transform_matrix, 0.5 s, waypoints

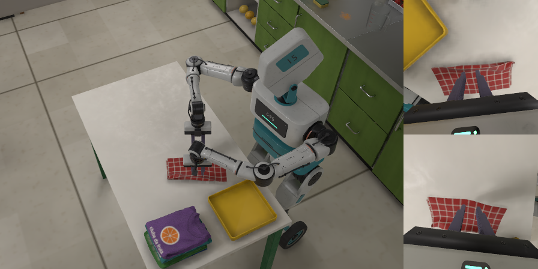R 383 -227 862, 12 16 -98, -81 59 0, 33. L 465 -117 862, -13 -16 -98, 81 -59 -1, 30. Base. Camera 1140 836 2557, -38 -52 -77, -80 60 -1
right matrix: -0.574 -0.810 0.119 0.383 -0.794 0.586 0.161 -0.227 -0.200 -0.002 -0.980 0.862; gripper: 0.033
left matrix: 0.576 0.808 -0.126 0.465 0.791 -0.590 -0.164 -0.117 -0.206 -0.005 -0.979 0.862; gripper: 0.030
base: 0.000 0.000 0.000

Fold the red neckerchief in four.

right matrix: -0.645 -0.753 0.131 0.382 -0.736 0.658 0.156 -0.219 -0.204 0.004 -0.979 0.838
left matrix: 0.647 0.750 -0.138 0.466 0.733 -0.662 -0.160 -0.125 -0.211 0.003 -0.977 0.838
